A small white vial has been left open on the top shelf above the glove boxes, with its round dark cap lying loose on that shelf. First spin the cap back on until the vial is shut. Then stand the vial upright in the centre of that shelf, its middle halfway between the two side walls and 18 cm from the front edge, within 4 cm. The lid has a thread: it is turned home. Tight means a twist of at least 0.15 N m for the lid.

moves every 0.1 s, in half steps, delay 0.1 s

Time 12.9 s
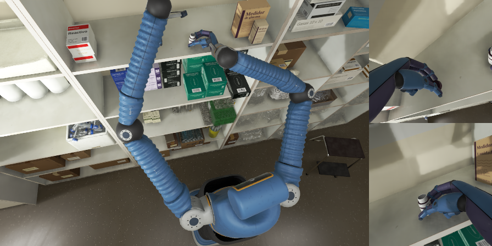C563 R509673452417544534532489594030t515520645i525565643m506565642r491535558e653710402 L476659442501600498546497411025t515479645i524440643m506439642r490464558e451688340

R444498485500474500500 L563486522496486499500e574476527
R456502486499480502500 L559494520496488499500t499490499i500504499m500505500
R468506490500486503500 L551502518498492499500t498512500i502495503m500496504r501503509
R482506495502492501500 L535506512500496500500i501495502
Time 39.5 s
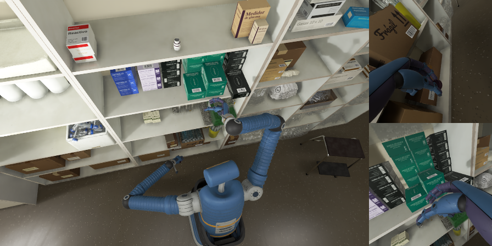C563 R541752409427550547554500584052t515508644i524575643m507575642r491532570e660794401 L493999400509599515435517426024t515477645i524437642m506439642r491465558e391934288

L479404481502484494500
L484418481501486496500
L488438486502490497500
L490456490501492498500
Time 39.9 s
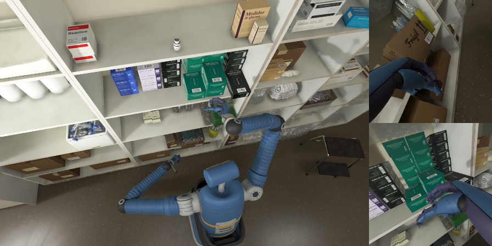C563 R541751409427550547554500584052t515508644i524575643m507575642r491532570e660794401 L488998396511598517445520419024t515477645i524437642m506439642r491465558e387924281

L495474494
hold
hold
hold
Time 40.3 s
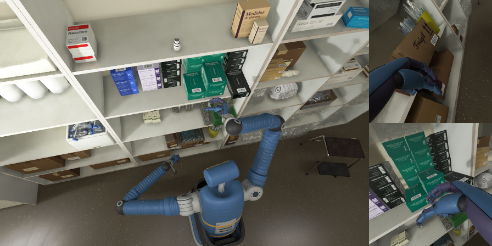C563 R541752409427550547554500584052t515508644i524575642m507575642r491532570e660794402 L487994395511598518447521418024t515477645i524437642m506439642r491465558e386922280

R505494496 L503494500
R505486493e500494500 L502486501e503496500
R505478493e502484497 L502478501e504490498
R504470491502500501500e503474495 L500470500502500501500e505482496
R505470493e505472496 L501468498e506478495
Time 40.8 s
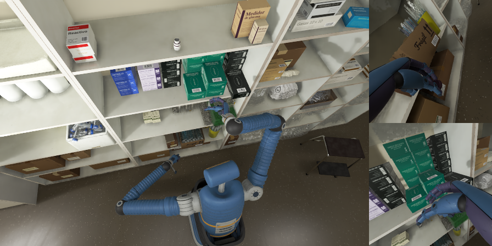C563 R541748408427550547554500584052t515508644i524575643m507575642r491532570e660790400 L487991395511598518447521418024t515477645i524437642m506439642r491465558e386919279

R504464498e505466493 L500462500e506472495
R504456498e505460493 L502456501e508466496
R505450496e504454491 L500452500500500500500e508462496
R503446495e504450488 L502444501e506458495
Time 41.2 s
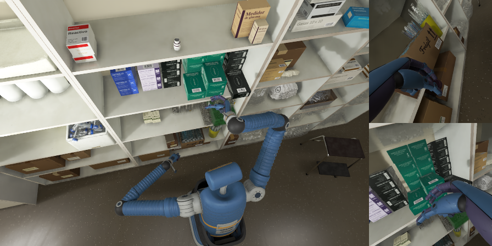C563 R541740407427550547554500584052t515508644i524575643m507575642r491532570e662781397 L487982396511598518447521418024t515477645i524437642m506439642r491465558e388911278

R504446498e502452490 L504444498e506458495
R503450500e503454492 L501448498t501482499i498509497m500508497e505458496
R503454500e505458493 L500454500502500501500e505458496
R503458500e503460495 L501458498e507462497
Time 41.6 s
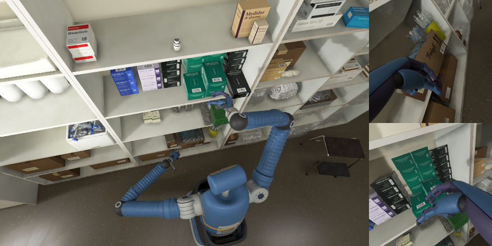C563 R541729406427550547554500584052t515508644i524575642m507575642r491532570e663770394 L487971396511598519447522418024t514477645i524437642m506439642r491465558e389902277

R504456498e505458493 L501456498500500500500e507462497
R504454498e505458493 L501454498e507460497
R504454498e505458493 L503454500e506460499
R504458501e503460495 L503458500e506462499
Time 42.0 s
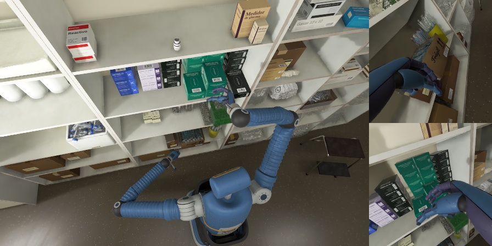C563 R541720406427550547554500584052t515508644i524575643m507575642r491532570e664760392 L487962396511598519447522418024t514477644i524437642m506439642r491465558e390893276

R504458501e503460495 L501456498e506462499
R504456498e502460494 L501456498e505462496
R502456497e501460496 L501456498e506462499
R504454498e501460496 L501454498e506460499
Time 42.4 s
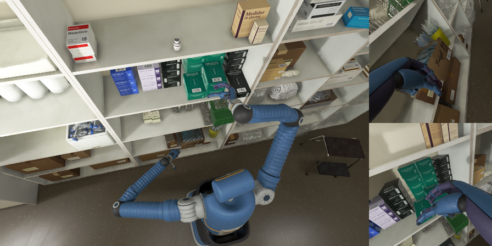C563 R541711407427550547554500584052t515508644i524575642m507575642r491532570e665751390 L487954396511598519447522418024t514477644i524437642m506439642r491465558e391884275

R503456500e501460496 L501454498e506460499
R503458500e501460496 L501458498e506462499
R503460500e501462496 L501460498e506462499
R504458501e501462496 L503458500e504462501
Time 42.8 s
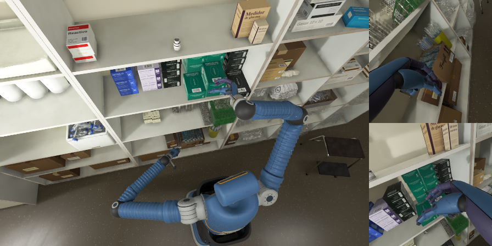C563 R541702407427550547554500584052t515508644i524575642m507575642r491532570e666742388 L487945396511598519447522418024t514477644i524437642m506439642r491465558e392876274

R503458500e500462497 L503456500e504462501
R504458498e500460497 L501458498e506462499
R504454498e500458497 L501454498e504460498
R504452498e498458496 L502452497e504460498
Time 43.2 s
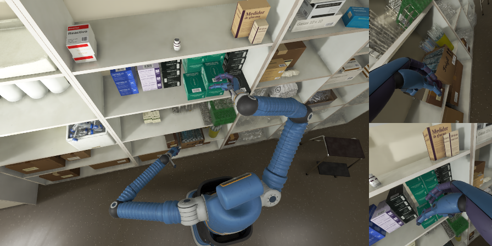C563 R541694407427550547554500584052t515508644i524575642m507575642r491532570e667733387 L487936396511598519447522418024t514477644i524437642m506439642r491465558e392867273

R503454500e498460496 L502454497e503462500
R503462500e498464499 L501462498e504466501
R503462500e498464499 L503460500e504464501
R503460500e498462499 L503458500e504462501
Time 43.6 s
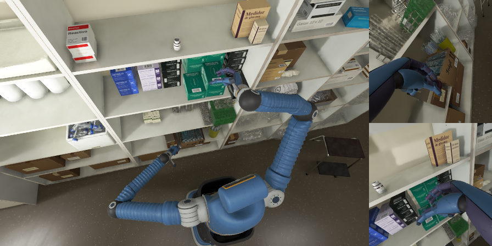C563 R541685408427550547554500584052t515508644i524575642m507575642r491532570e667725386 L487928396511598519447522418024t514477644i524437642m506439642r491465558e393859273

R506456499e498460499 L502456497e503462500
R506458499e498462499 L502458497498500499500e504464498
R504458498e498462499 L501456498e503464500
R503462500e497462500 L501460498e504464501
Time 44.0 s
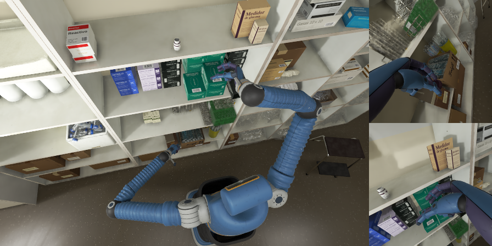C563 R541677408427550547554500584052t515508644i524575643m507575642r491532570e668716385 L487919395512598518447522418024t514477644i524437642m506439642r491465558e394851272

R503458500e497462500 L501458498e503462500
R503458500500500500500e497460500 L501458498e503462500
R504456498e497460500 L501456498e504462501
R504458498e499460502 L504458498e504462501
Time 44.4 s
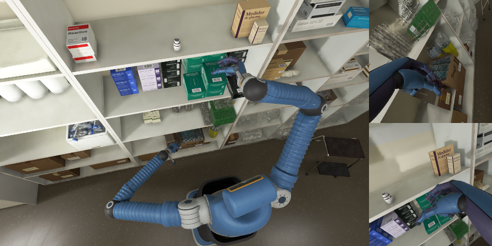C563 R541669408427550547554500584052t515508644i524575643m507575642r491532570e668707384 L487911395512598518447522418024t514477644i524437642m506439642r491465558e394842272

R506456499e496460502 L504454498e504462501
R504456501e496462502 L504456498e503464500
R503460500e496464502 L501460498e503466500
R503462500e496464502 L501462498e503468500
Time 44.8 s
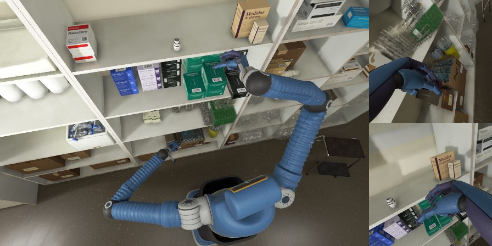C563 R541660409427550547554500584052t515508644i524575642m507575642r491532570e668699384 L487902395512598518447522418024t514477644i524437642m506439642r491465558e395834271

R504464498e497466505 L501462498e504468501
R504468498e498468506 L503466500e504470501
R504474498e500472507 L504474498e506476499
R506482499e498482506 L504482498e506486499
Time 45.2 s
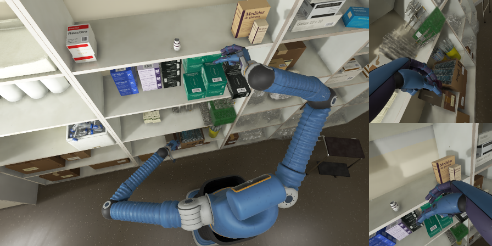C563 R540653409427550547554500584052t515508644i524575642m507575642r491532570e668692385 L487896395512598518447522418024t514477644i524437642m506439642r491465558e395828271

R506488499 L501488498e503496500
hold
hold
hold
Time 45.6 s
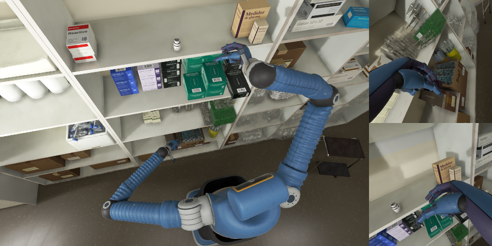C563 R541652409427550547554500584052t515508644i524575643m507575642r491532570e668691385 L487894395512598518447522418024t514477644i524437642m506439642r491465558e396827271

hold
hold
L500472497495496497500
L495446497492494494500
